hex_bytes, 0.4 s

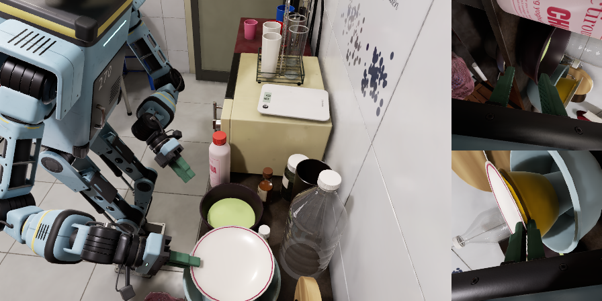R -72 690 353, 91 41 1, -41 91 5, 4. L -118 752 677, 65 56 -51, 45 -83 -34, 36. Camera 850, 0 69 73, 100 0 0

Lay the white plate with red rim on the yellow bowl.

8058108087E67FC7FDC72801800800800800800AC3
